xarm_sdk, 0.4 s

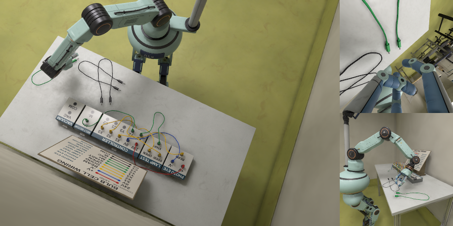R 178 -441 84, -67 8 -74, -75 -6 66, 33, tips 0 29 103, 20 12 147, -19 11 146. Base. Camera 904 15 1531, -31 8 -95, -9 99 11
arm.set_servo_cartesian([177.6, -440.6, 84.4, 138.3, 5.6, -90.4])
arm.set_gripper_position(199)
arm.move_thumb(0.0, 28.5, 102.5)
arm.move_index(19.9, 11.8, 147.0)
arm.move_middle(-19.2, 11.2, 146.0)
base.move(0.0, 0.0, 0.0)

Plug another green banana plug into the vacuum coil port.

arm.set_servo_cartesian([157.7, -453.0, 79.7, 141.7, 1.8, -107.3])
arm.set_gripper_position(200)
arm.move_thumb(0.0, 28.4, 102.6)
arm.move_index(19.7, 11.9, 147.0)
arm.move_middle(-19.3, 11.1, 145.4)
base.move(0.0, 0.1, 0.0)
